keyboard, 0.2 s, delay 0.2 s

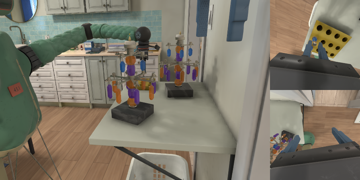R 145 19 368, 0 100 0, 9 0 -100, 110. L 43 269 1148, 0 100 0, 0 0 -100, 22. Base. Camera 345, -1 32 95, 100 4 0

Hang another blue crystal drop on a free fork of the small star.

L> r7 x13
